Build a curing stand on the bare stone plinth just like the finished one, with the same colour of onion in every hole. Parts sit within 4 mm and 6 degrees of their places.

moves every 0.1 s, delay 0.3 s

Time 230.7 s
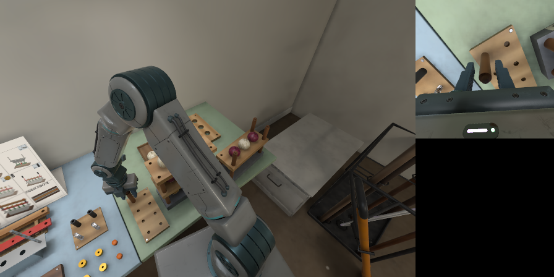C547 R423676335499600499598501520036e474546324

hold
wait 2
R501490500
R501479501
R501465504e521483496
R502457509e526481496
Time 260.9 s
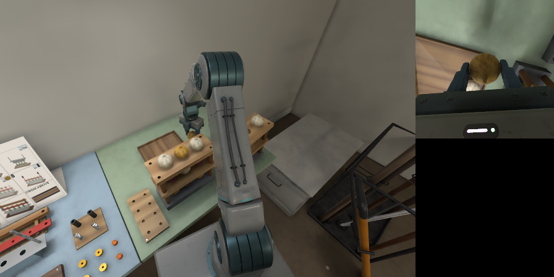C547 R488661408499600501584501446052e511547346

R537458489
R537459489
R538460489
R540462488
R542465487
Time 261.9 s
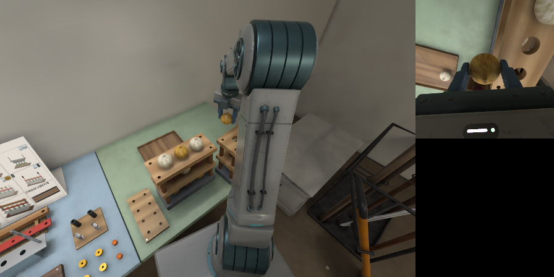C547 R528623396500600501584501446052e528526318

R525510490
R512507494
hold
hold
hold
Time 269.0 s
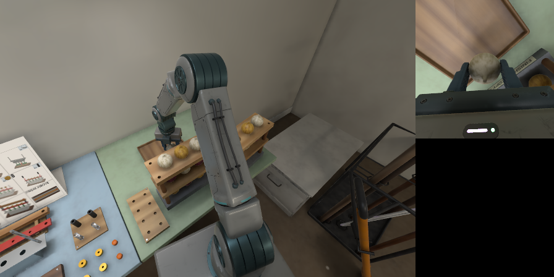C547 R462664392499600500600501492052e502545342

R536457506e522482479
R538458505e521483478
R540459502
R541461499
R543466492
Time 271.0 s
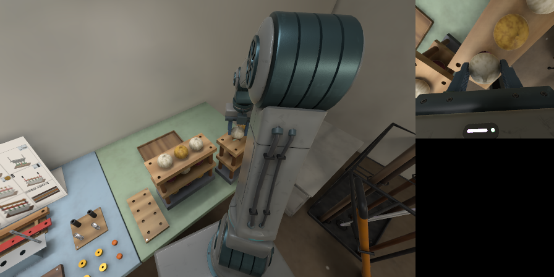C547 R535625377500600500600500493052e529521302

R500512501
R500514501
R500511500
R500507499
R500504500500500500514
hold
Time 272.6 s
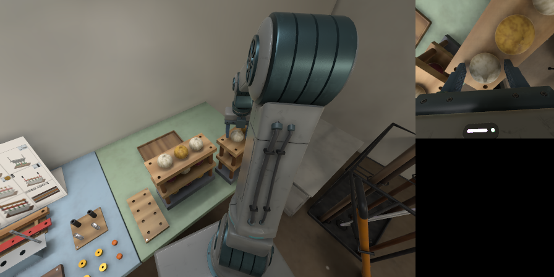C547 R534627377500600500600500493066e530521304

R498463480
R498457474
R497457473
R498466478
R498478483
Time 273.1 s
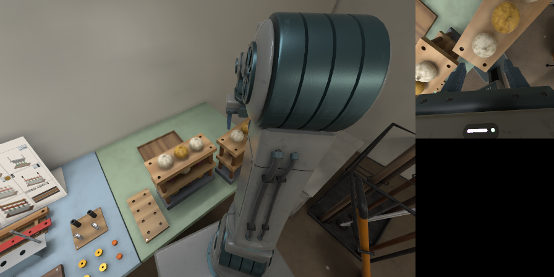C547 R534611371500600501600500493066e526519292

R499490491
hold
hold
hold
hold
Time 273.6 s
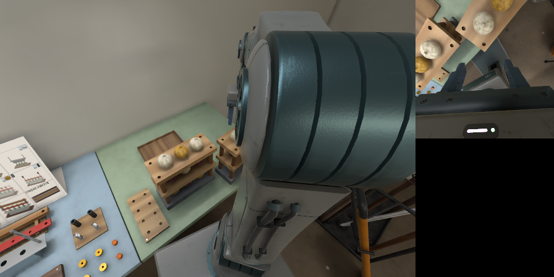C547 R533598363500600500600500493066e523518277

hold
hold
hold
hold
hold
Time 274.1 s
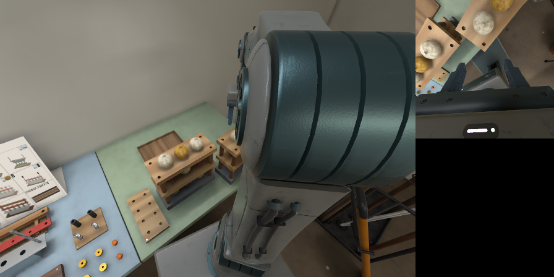C547 R533598363500600500600500493066e523518278

hold
hold
hold
hold
hold
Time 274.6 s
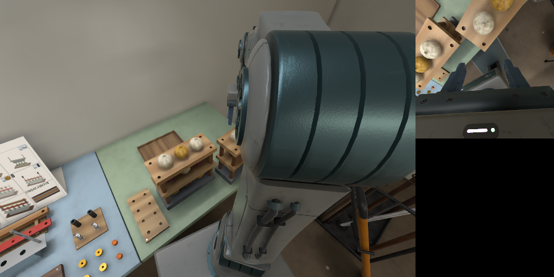C547 R533598363500600500600500493066e523518278

done
